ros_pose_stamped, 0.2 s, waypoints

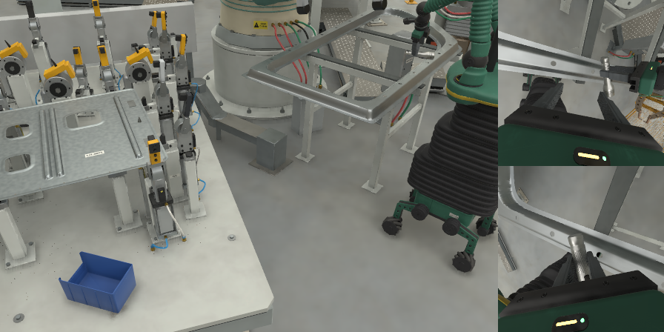R 469 -141 451, -10 35 -93, 53 -78 -35, 29. L 409 -1 550, 8 -42 -90, 1 -91 42, 80. Base. Camera -419 2345 1442, 53 -60 -59, -75 -66 0
right_pose: {position: {x: 0.4691, y: -0.1413, z: 0.4511}, orientation: {x: -0.943, y: -0.279, z: -0.001, w: 0.183}}
right_gripper: {position: 0.0293}
left_pose: {position: {x: 0.4089, y: -0.0008, z: 0.5498}, orientation: {x: 0.976, y: 0.014, z: 0.040, w: 0.216}}
left_gripper: {position: 0.0800}
base: {forward: 0.0000, left: 0.0000, turn_left: 0.000}

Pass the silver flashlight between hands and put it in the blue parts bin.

right_pose: {position: {x: 0.4710, y: -0.1182, z: 0.4641}, orientation: {x: -0.949, y: -0.216, z: -0.004, w: 0.231}}
right_gripper: {position: 0.0002}
left_pose: {position: {x: 0.3989, y: 0.0060, z: 0.5538}, orientation: {x: 0.963, y: 0.019, z: 0.046, w: 0.267}}
